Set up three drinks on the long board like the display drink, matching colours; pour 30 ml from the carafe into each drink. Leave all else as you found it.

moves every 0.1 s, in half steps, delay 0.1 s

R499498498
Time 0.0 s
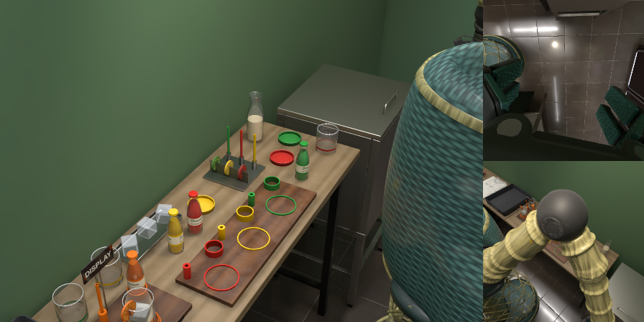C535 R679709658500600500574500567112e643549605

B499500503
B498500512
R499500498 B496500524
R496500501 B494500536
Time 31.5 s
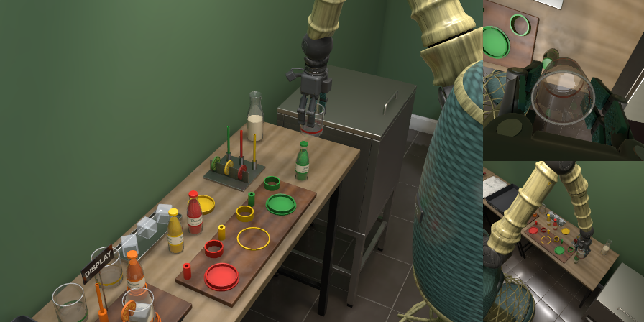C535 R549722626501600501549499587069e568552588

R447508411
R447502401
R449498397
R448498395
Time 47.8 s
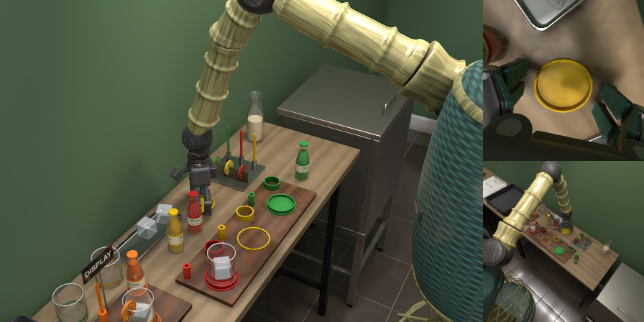C535 R469771587500600500482500598102e510602565

R500500500500500500472
hold
hold
hold
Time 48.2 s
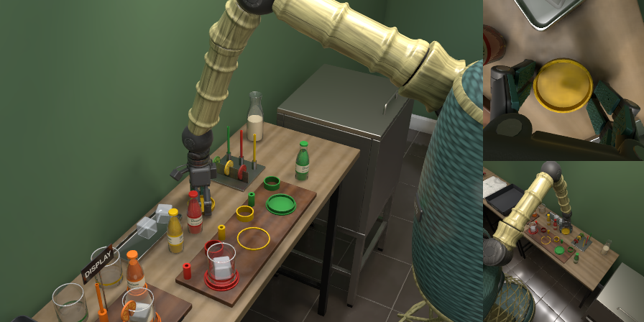C535 R469771587500600500482500598080e510602565

hold
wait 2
R500500500500500500490
hold
hold
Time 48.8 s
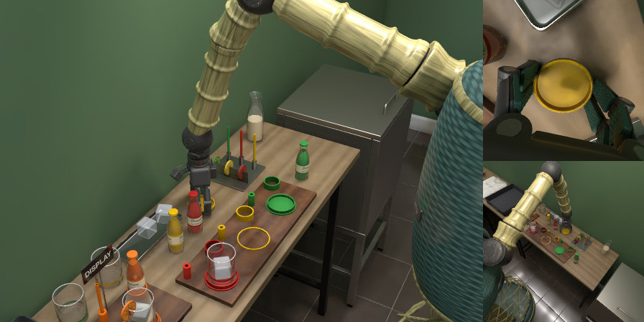C535 R469771587500600500482500598080e510603565

hold
hold
R501478497
R501452497
R501426497
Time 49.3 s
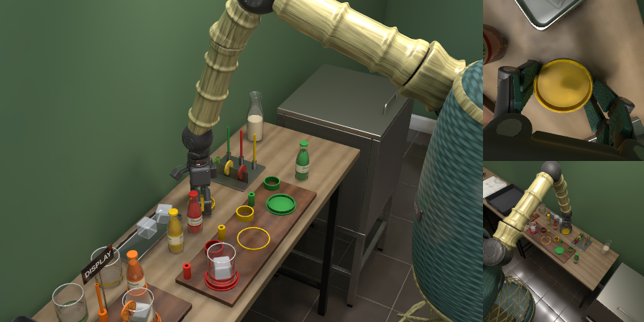C535 R469768587500600500482500598080e511598564

R506412494
R520410479
R533422463e533424463
R550446445e527436458
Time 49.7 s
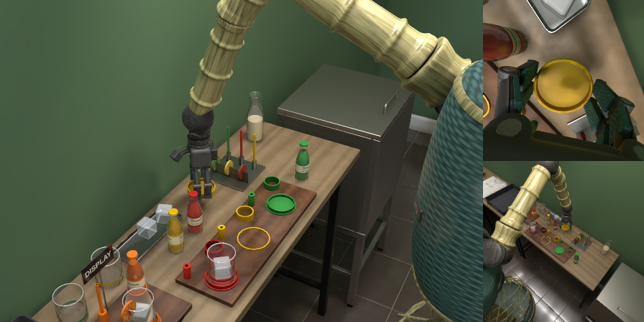C535 R472750584500600500482500598080e519582559

R562472431e519452460
R567494428e513470465
R567504428e508478468
R569508427e504484471
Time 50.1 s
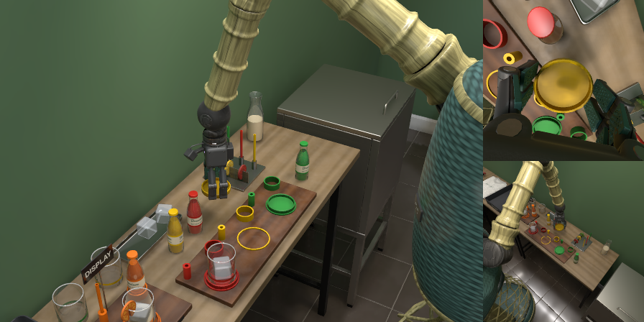C535 R485745569500600501482499598080e522574551

R566508426e501488473
R567518428e495498475
R563530433e487512480
R551550446e474536494
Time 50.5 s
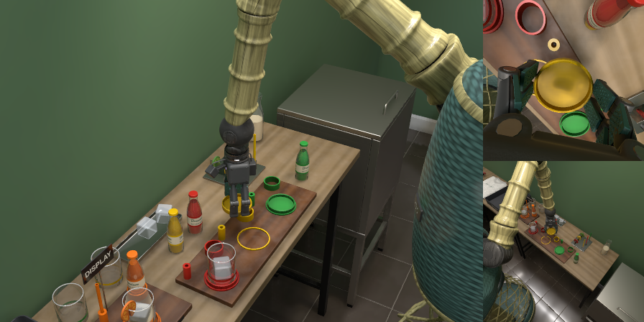C535 R500748554500600501482499598080e521573545

R536566461e462554504
R520562479e465556512
R508548490e473546511
R503526498e488526511
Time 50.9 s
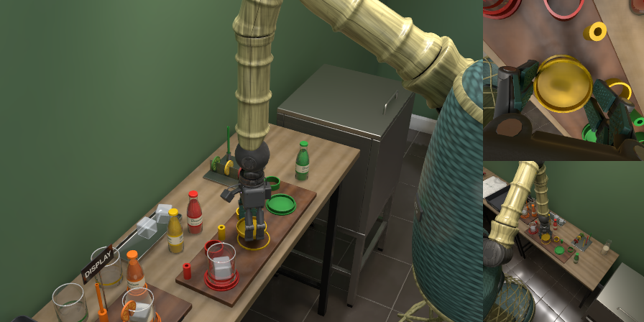C535 R507761547500600500482500598080e513584545

Re497508507
R500498500
hold
hold
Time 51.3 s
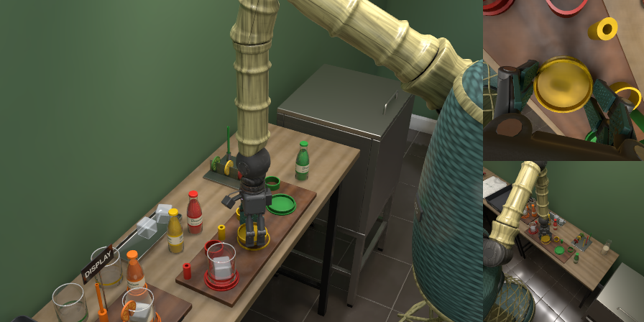C535 R507763547500600500482500598080e513585546

hold
R503508501
R507516503
R506520501
R503516501
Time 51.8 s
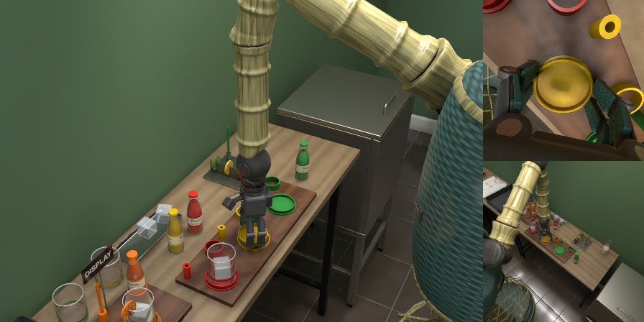C535 R508766547500600501482499598080e512588548

R502510499
hold
hold
R502502499498500501516
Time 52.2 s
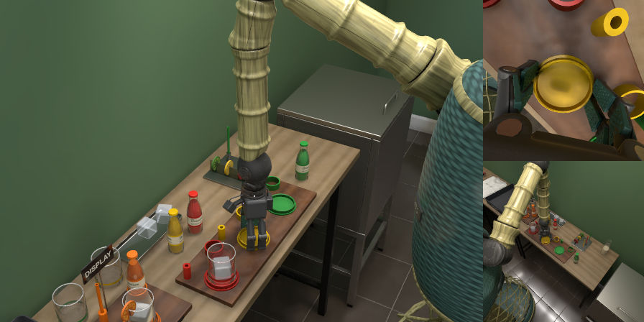C535 R508767547500600500482500598080e511589548

hold
R500500500500500500500
hold
R499494498
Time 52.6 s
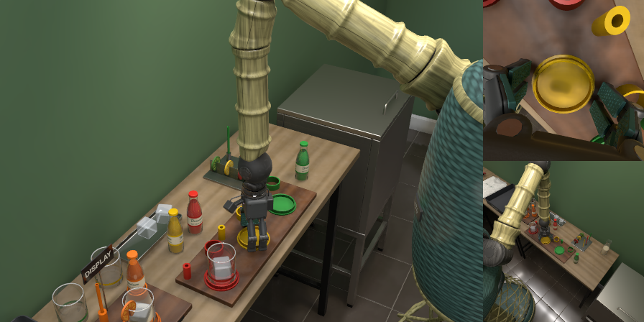C535 R508767547500600500482500598096e511589549

R502476499
R500452500
R493426497
R484410491500500500496
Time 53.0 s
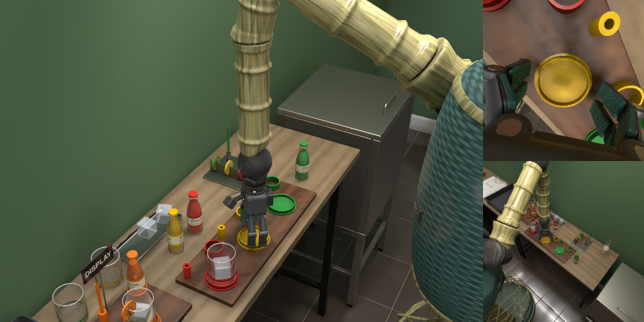C535 R508760547500600500482500598096e516580545

R465408485
R444418478500504500500
R423436472
R412454466501506497500
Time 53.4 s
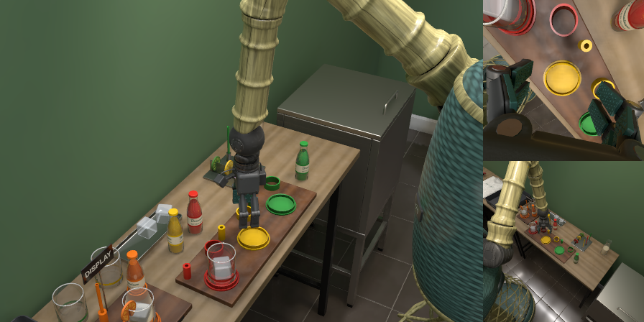C535 R498742544499600500483500599092e524566530

R406464465e497500410
R405468463500504500500e496508423
R406470465499506503500e496512433
R407470466498506501500e493516440
